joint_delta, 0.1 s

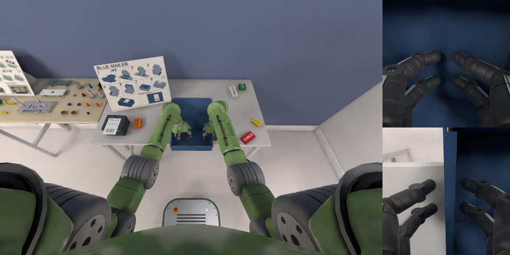R joints -10 -10 64 40 38 -114 -42, 505 -122 38, 0 0 -100, -1 100 0, 30, tips 18 -20 146, 18 26 146, -18 25 146, -18 -20 146. L joints -13 -4 62 29 44 -100 -46, 521 36 20, 1 -24 -97, -2 97 -24, 13, tips 18 14 146, 18 -15 147, -18 -15 147, -18 15 146. Torso joints 759. Base. Head 0 58. Camera 97 0 792, 53 0 -85, 0 -100 0

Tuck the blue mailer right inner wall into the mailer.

R498493536497526461518498t500500500i500496500m500496500r500499499 L501503481498495519487512t499512504i500500500m500499500r500513503 T499 B500500500 E499500
